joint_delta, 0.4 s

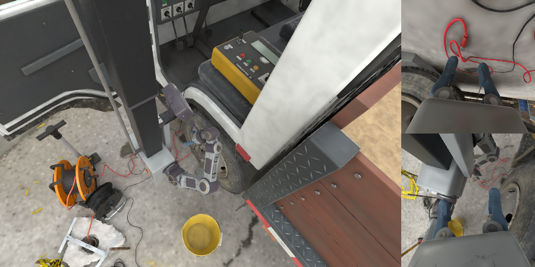R joints 159 49 75 94 -11 -102 141, 185 -135 900, -32 55 -77, 86 50 0, 72. L joints 40 6 5 89 -39 74 -52, 106 171 124, 49 -9 -87, 18 98 0, 37. Torso joints 14. Base. Camera -185 -554 1988, 35 33 -88, 79 -61 9

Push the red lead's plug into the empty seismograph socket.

R501501499501499500500500 L434522586343600391517500
